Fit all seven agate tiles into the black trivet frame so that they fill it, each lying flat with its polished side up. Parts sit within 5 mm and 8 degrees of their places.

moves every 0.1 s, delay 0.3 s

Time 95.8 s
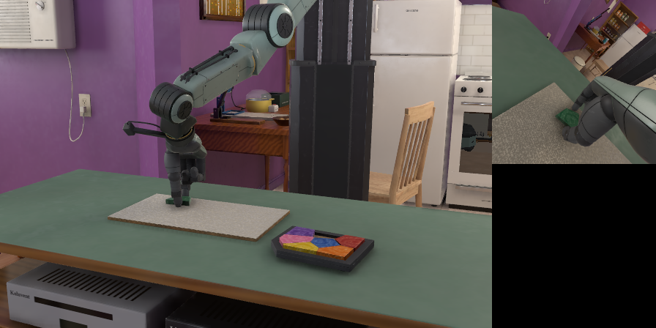C513 R462589568500600500516500599027t519524649i520588650m508552589r486548580e513493594

Rt500505500i500495500
Rt500505500i500495500
Rt500504500i500494500
Rt500504500i500494500
Rt500500499i500498500
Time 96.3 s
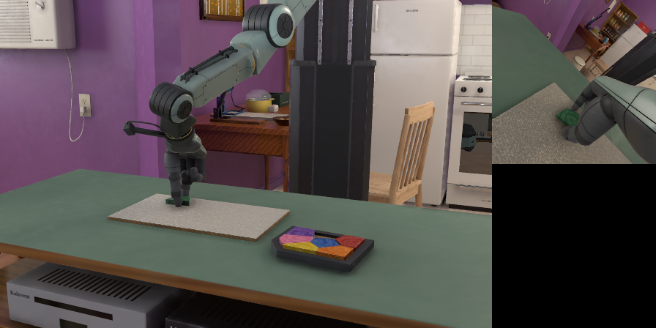C513 R462589568500600500516500599021t520528649i520584650m508552589r486548580e513493594

Rt500504499i501495499m500500499r500500499
Rt500509498i501491497m500500496r500500496
Rt501511498i502490497
Ri501491498m500500496r500500496
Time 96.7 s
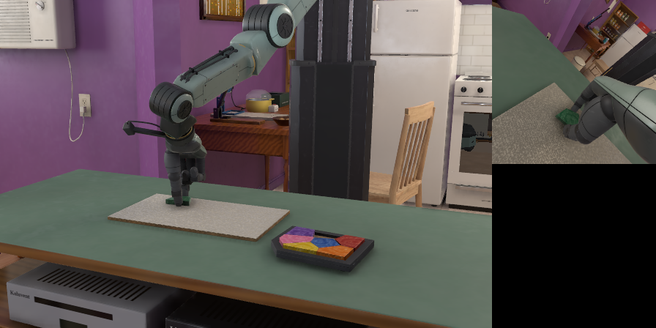C513 R462590568500600500516500599019t519529648i520581650m508552589r486548579e513494594

R500497500t501512498i501490498m500500496r500500497
R500493500t501511498m500500496r500500497
R503489498500497500500m500500496r500501497
R508487494500492500500
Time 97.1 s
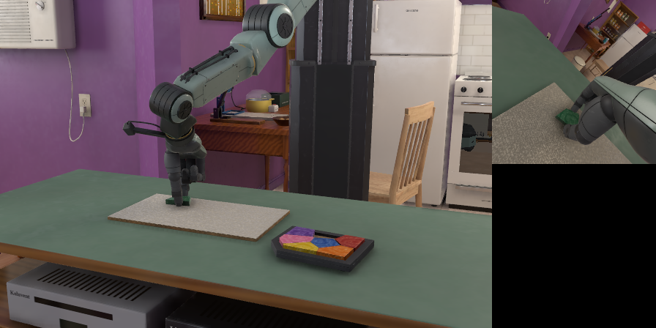C513 R462589568500600500516500599018t519530648i520581650m508553584r486548575e513494594

R515487488500485500500m500500496r500501497
R520490484501477500500
R524492480501471500500m500501497r500501497
R527494477501467501500
